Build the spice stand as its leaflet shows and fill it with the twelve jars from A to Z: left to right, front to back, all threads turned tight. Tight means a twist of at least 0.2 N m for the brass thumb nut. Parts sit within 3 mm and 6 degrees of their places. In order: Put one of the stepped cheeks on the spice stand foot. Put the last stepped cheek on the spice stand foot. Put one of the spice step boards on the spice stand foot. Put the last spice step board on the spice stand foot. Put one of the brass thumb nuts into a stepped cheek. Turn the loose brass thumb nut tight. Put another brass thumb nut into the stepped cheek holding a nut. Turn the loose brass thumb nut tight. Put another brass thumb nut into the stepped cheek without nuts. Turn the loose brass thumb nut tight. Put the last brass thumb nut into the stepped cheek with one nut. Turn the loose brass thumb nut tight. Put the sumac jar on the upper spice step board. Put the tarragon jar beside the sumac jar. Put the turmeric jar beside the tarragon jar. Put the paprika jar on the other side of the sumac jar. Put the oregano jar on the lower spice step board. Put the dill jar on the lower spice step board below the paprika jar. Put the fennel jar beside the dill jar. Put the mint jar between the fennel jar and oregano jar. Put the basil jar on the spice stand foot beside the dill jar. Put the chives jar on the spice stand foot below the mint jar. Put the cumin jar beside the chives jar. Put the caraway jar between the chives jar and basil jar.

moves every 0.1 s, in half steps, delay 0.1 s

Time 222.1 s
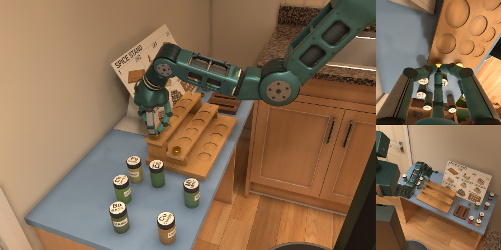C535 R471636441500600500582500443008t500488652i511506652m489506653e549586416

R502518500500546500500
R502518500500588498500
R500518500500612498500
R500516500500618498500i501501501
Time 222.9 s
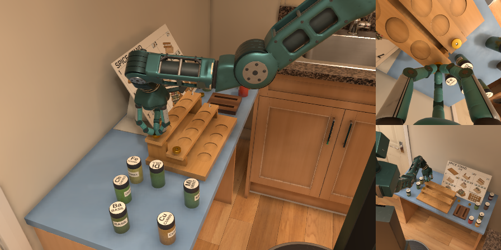C535 R471637441499600500474500403007t500488652i510506651m490506652e532573415

R500496500500460498500
R500496500500412498500
R504498500500386500500
R504498500500382500500
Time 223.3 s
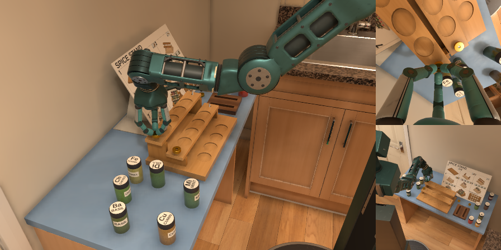C535 R471636441501600500512500401009t500488652i512507652m489507652e536577414

R502500502500382500500
R498502502500390500500
R498512502500430502500
R500518502500480502500
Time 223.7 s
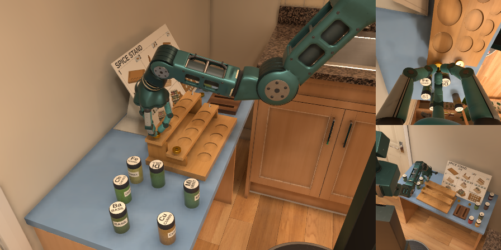C535 R471637441500600500581500441009t500488652i512507652m489506652e549586416

R504518502498540500500
R504518500498588498500
R502516500500616498500i502501501
R500516500502622498500
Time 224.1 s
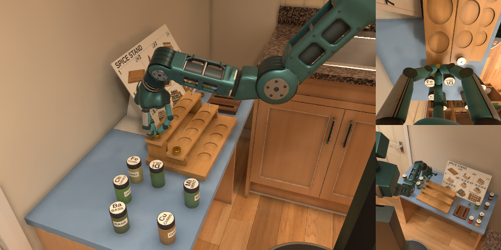C535 R471637441499600499545500411008t500488652i510506651m489506651e544583414

R500516500502622498500m498501501
R500514500502612498500
R502504500502574496500t500499500i503501502
R502496500500524496500
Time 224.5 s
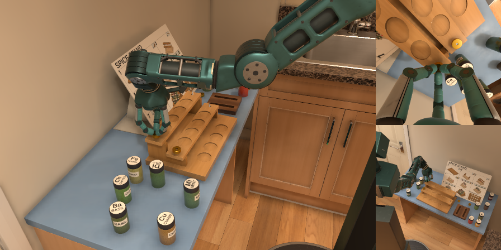C535 R471637441499600500475500403008t500488652i510506651m489506651e532572415

R500496500500462498500
R502496500500414500500
R506498499500388500500t500501500
R504498502500382500500
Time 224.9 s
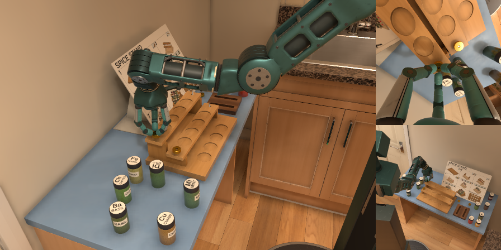C535 R471636440501600499523499403011t500487652i513507653m488507652e540580414

R502500502502382502500
R498502502502390502500
R498512502500430502500
R500518502500478500500
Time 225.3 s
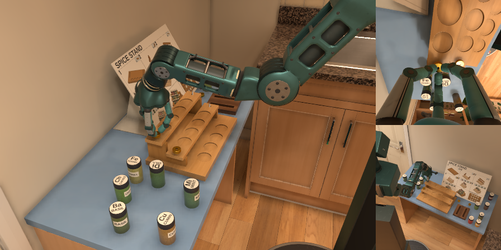C535 R471636441500600500579500439011t500488652i513507653m488507652e548586415

R504518500500542500500
R502516498498590498500
R498516498498614498500i503502502
R498516498500620498500m500499500
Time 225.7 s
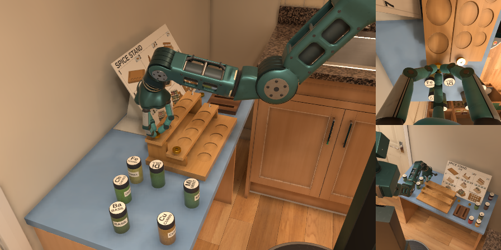C535 R471637441500600499545499411010t500488652i511507651m486508653e543583415

R498514498502622500500
R498512498502614498500t500498501m499500501
R498504500502574498500m499499500
R498496500502524498500
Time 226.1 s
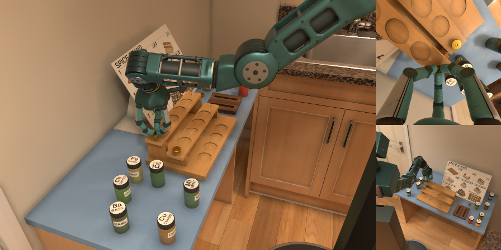C535 R471637441500600499475499403011t500488652i512507651m487508653e531572415

R498496498502462500500t500499500
R502498498500414500500t500501500
R506498499500388500500
R506498501500382500500
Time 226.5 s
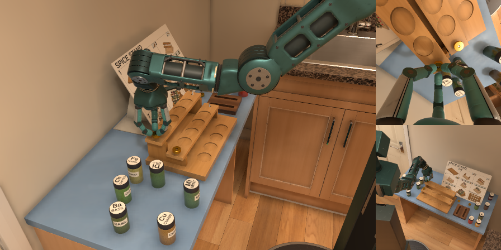C535 R471636440501600499523499403013t500487653i514508653m486508653e540580414

R502500502500382500500t500502499
R498504504502390502500t500500499
R498510504502428502500
R500518502500480502500t500499500
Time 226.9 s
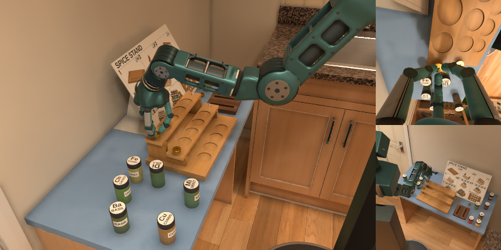C535 R471637441500600501581500441013t500488652i514508653m486508653e549587416

R502514500498542500500
R502514498500590498500t500498502
R502514498500614498500t500499502
R502514498500620498500t500500502
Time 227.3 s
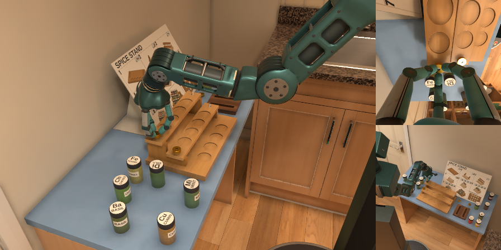C535 R471637441499600500545500411013t500489652i515509653m486508652e544583414

R502514498500622498500t500499501
R502512498500614496500
R504504498500574496500
R502496496500524496500
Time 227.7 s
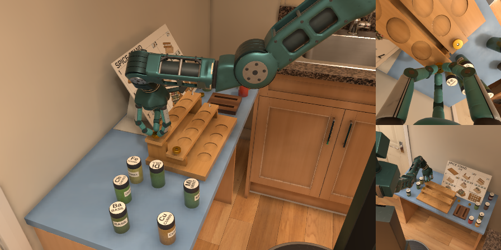C535 R471637441499600500475500403013t500489652i515509653m486508653e531572415

R500494496500462498500
R502496498500414500500
R506498499500388500500
R504498502502384500500
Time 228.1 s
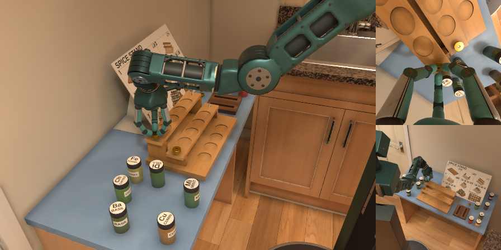C535 R471636440501600499523499403014t500487653i515508653m486508653e540580414

R502500502500382500500
R500502502500390500500
R498510504500428502500
R498518502500478502500
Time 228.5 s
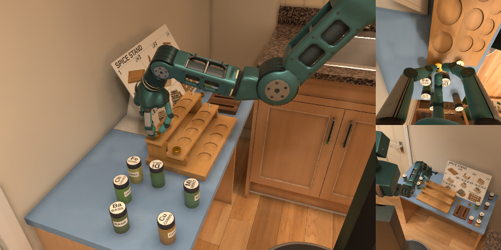C535 R471637441501600500581500441013t500488653i515508653m486508653e549586416

R502516500500542500500
R504514500500590498500
R502514500500614498500
R502514498500620498500
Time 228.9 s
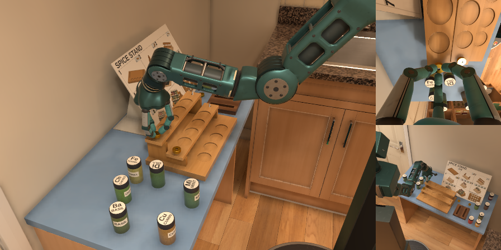C535 R471637441500600500545500411013t500489652i515508653m486508653e544583414

R502514498500622498500t500499501
R502512498500614498500
R502504498502574498500
R500496498502524498500
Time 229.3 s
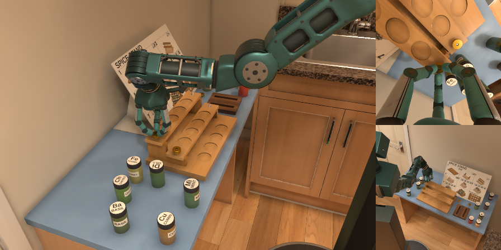C535 R471637441499600500475500403013t500488653i515508653m486508653e532573415

R500496498500462498500
R502496500500414498500
R506498499500388500500
R504498502500384500500
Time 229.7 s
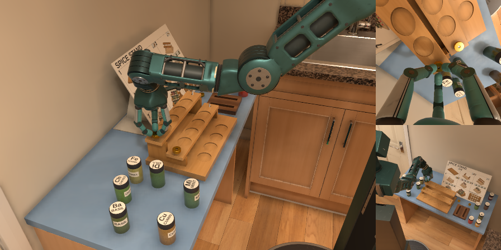C535 R471636440500600499523499403014t500487653i515508653m486508653e540580414

R502500502500382500500
R498500502500390500500
R498500502500428502500
hold
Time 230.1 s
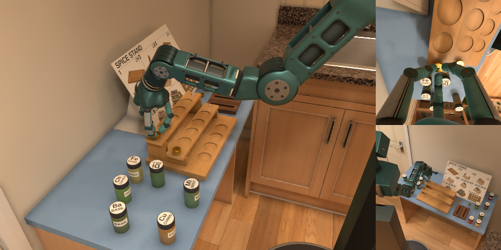C535 R471636441501600500581500441014t500487653i515508653m486508653e549586416

hold
hold
hold
hold
Rt500500499i497498499m503498500
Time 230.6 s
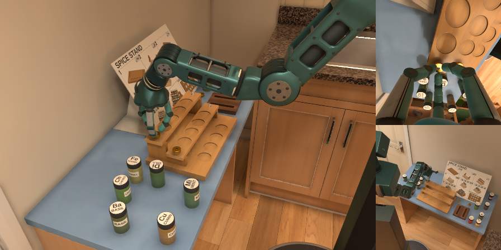C535 R471636441500600500582500443014t500487653i515508653m486508653e549587416

hold
Rt500500499
Ri498499500
hold
hold
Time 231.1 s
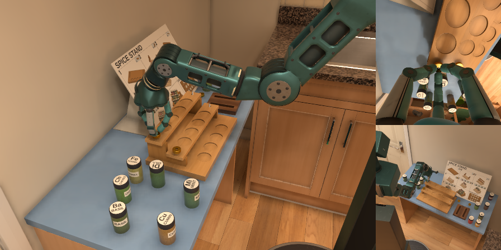C535 R471636441500600500582500443008t500488652i511506653m489506653e549587416

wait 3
R500510500
R502518500500506500500
R502518500500546500500
R502518498500588498500
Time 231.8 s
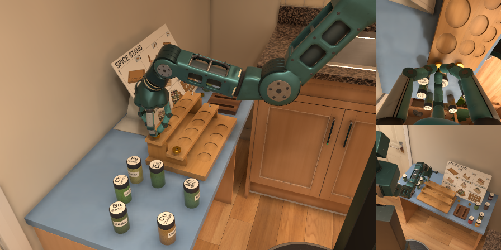C535 R471637441499600500580500439008t500488652i510506652m489506652e548586416

R500518498500614498500
R500516500500620498500i502501501
R500516500502620498500m499500501
R500514500502612498500m498500501
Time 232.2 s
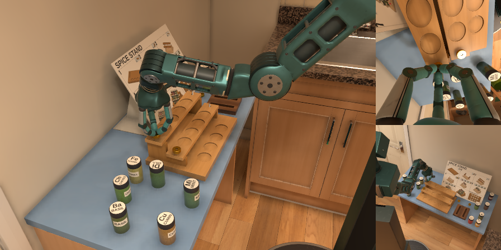C535 R471637441499600499524499403007t500488652i510506651m490506652e541581414

R500506500502574498500
R500498500500522496500
R500496500500460498500
R502498500500412500500
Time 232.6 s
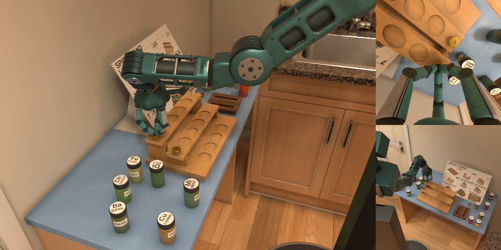C535 R471637441500600500476500403008t500488652i511506652m489506652e533574414

R506498499500388500500
R504498500500382500500
R500500502500382500500
R498502502500390502500
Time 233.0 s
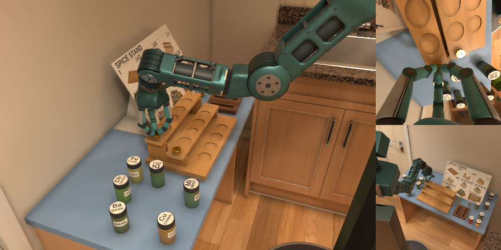C535 R471636440501600500551499414009t500488652i511506652m489507653e546584415

R498510504500428502500
R500518502500478502500
R502518500500542500500
R502518500500590498500
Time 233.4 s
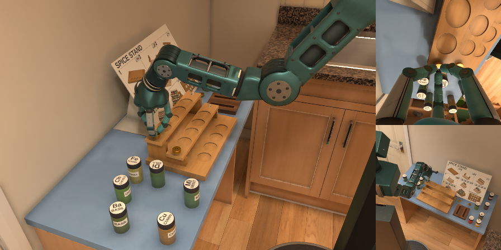C535 R471637441499600500580501440009t500488652i511506652m488507652e548586415

R500518500500614498500i502501501
R500516500500620498500
R500516500500622498500m498501501
R500514500502614498500i502501502
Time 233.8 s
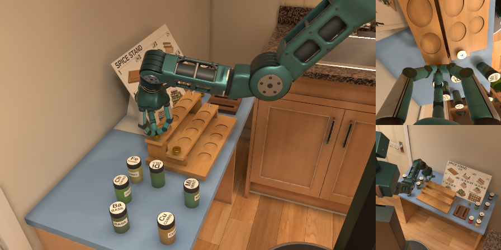C535 R471637441499600499515499401008t500488652i511506651m489506651e537578414

R502506500502574498500
R502498500502524498500
R500496500500462498500
R500498500500414498500
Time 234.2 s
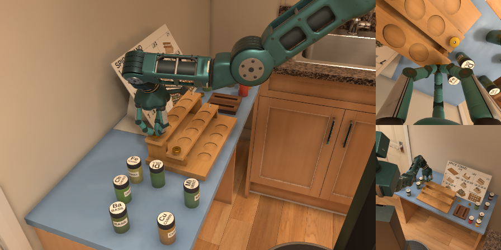C535 R471637441500600500477500403009t500488652i511506652m488507652e533574414

R504498500500388500500
R506498501502382500500
R502500502500382502500
R498502502500390502500
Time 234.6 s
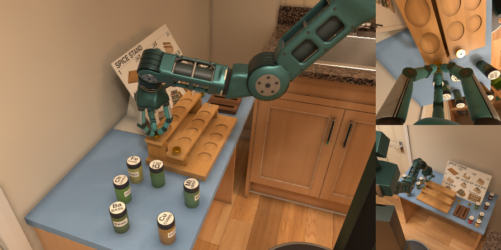C535 R471636440501600499542499409010t500488652i512507653m487507652e543583414

R498510504500430502500
R500518502500478502500
R502518500500542500500
R500518498500590498500
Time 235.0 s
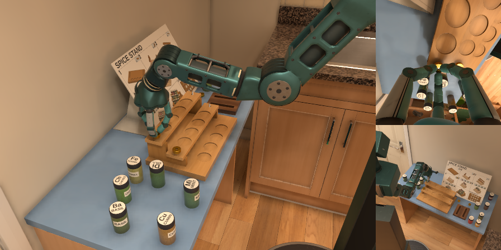C535 R471637441500600500580500440010t500488652i510506651m487507653e548586416

R498516498500614498500
R496516498500620498500
R496516498500622500500t500501501
R498514500502614500500
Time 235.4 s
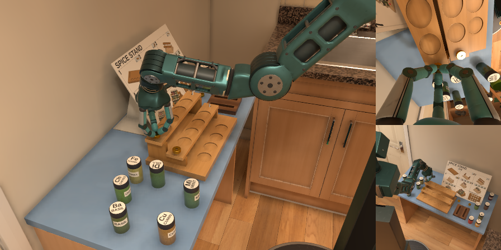C535 R471637441500600499515499401009t500488652i510506651m487507652e537578414

R498504500502574498500i501501501
R498498500502524498500
R498496500500462498500
R500496498500414500500t500499499
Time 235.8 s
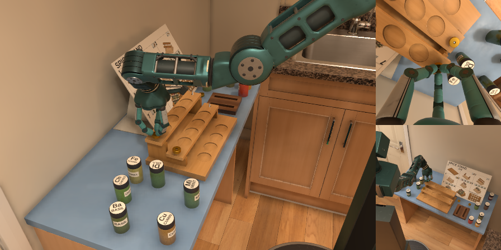C535 R471637441500600500477500403010t500488653i511506652m487508653e533574414

R504498500500388500500t500497499
R506498499500382500500
R504500502500382500500t500499499
R500502502500390502500t500501500
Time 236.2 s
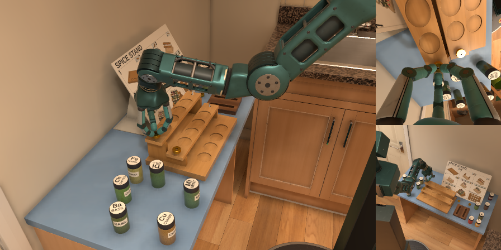C535 R471636440501600499552499414012t500486652i511506652m487508653e546584415

R498510504500430502500t500502500
R498518502500480502500
R502516500500542500500
R502516498500588500500
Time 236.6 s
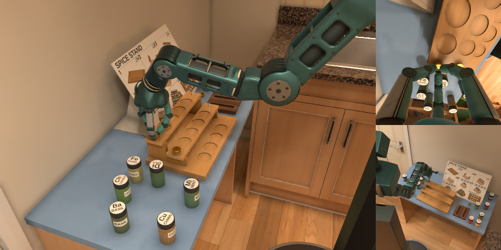C535 R471637441500600500579500439010t500487652i510506651m487508652e548586416

R500514498500614498500t500501501
R500514498500620498500
R500514500500622498500t500502501m499500501
R502514498500614498500
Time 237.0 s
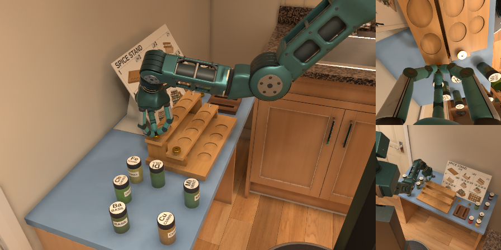C535 R471637441499600500515500401009t500489652i511506651m487507652e537578414

R502504498502574496500t500499501
R502498496502524496500
R502496496500462496500t500497500
R504496498500414498500t500497499
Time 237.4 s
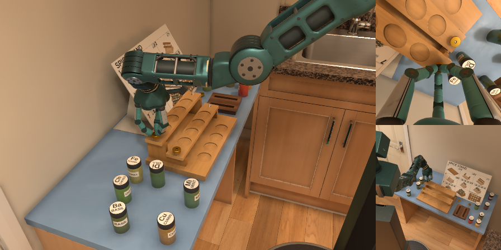C535 R471637441500600500474500403010t500489653i511506651m486508653e531572415

R504498500500388500500t500497499
R504498502500382502500t500500499
R502500504500382502500t500501500
R500502504500390500500t500502500
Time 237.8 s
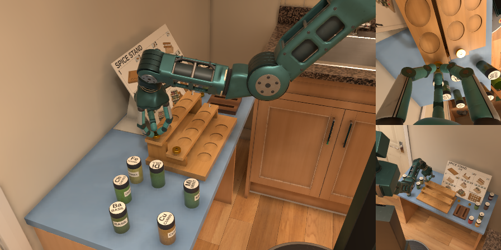C535 R471636440501600499543499410012t500486652i511506652m486508653e543583414

R498510502502430500500
R500518502500478502500
R502516500500542500500
R502516500498590498500
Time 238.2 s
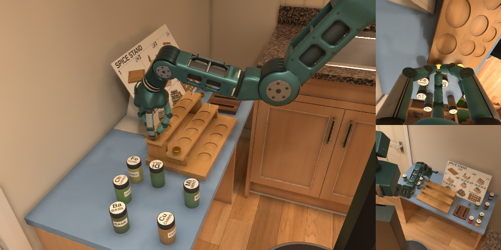C535 R471637441499600500580500440011t500488652i511506651m486508653e548586416

R500516500500614498500i502501501
R500516500502620498500t500500501
R500514498502620498500i503502502
R504512498502614498500t500499502
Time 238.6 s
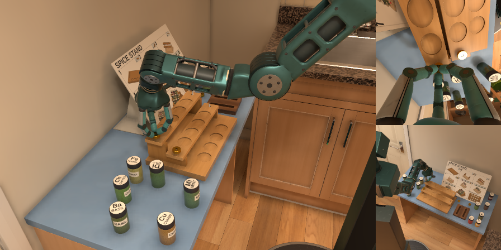C535 R471637441499600500515500401008t500490651i509505650m486508653e537578414

R506504497502576498500t500497502i501501501
R508496497500526496500t500497501
R506496497500462496500t500495501
R504496500500414498500t500495500
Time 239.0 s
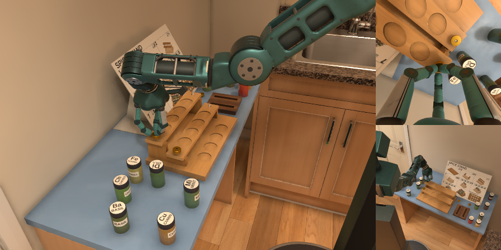C535 R471637441500600500477500403010t500488653i510506651m486508653e533574414

R504498500500388500500t500499500
R504498502500382500500t500502500
R502500502500382500500
R500500502500390502500
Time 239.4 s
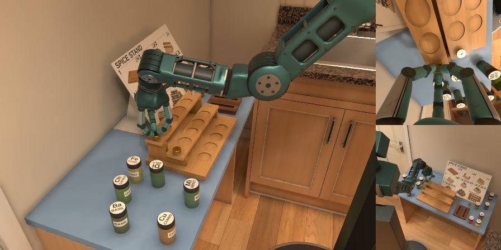C535 R471637441501600500552499414011t500486653i510506651m486508653e546584415

R498500502502430502500
R500500502502472502500
R500500500500494500500
hold
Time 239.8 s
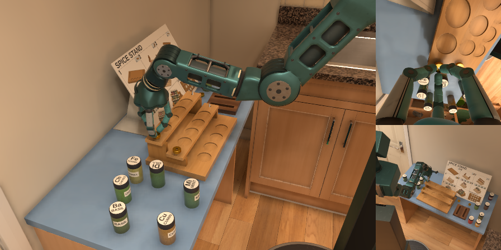C535 R471637441500600501582500443010t500487653i510506651m486508653e549587416

R500500500
R500502502
R502510502
R502518500500508500500
